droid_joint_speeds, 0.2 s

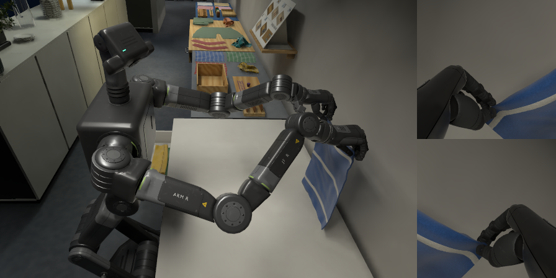R joints 75 17 -44 76 17 -68 39, 715 -121 1228, 55 1 -84, 84 0 55, 0, tips 17 38 125, 22 52 126, 9 52 128, -13 47 122, -27 49 110. L joints 74 7 -40 73 8 -71 37, 714 76 1227, 54 1 -84, -84 -1 -54, 0, tips 15 -36 125, 21 -51 126, 7 -49 125, -13 -47 122, -27 -49 109. Torso joints 361. Base. Camera 233 -725 1731, 5 79 -61, 100 -3 4

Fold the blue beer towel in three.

[0.07, -0.04, 0.01, -0.11, 0.01, 0.06, -0.06, 1.00, 0.000, 0.000, 0.000, 0.000, 0.000, 0.000, 0.000, 0.000, 0.000, 0.000, 0.000, 0.000, 0.000, 0.000, 0.000, 0.08, -0.04, 0.01, -0.12, 0.00, 0.06, -0.03, 1.00, 0.000, 0.000, 0.000, 0.000, 0.000, 0.000, 0.000, 0.000, 0.000, 0.000, 0.000, 0.000, 0.000, 0.000, 0.000, 0.000, 0.000, 0.000, 0.00]
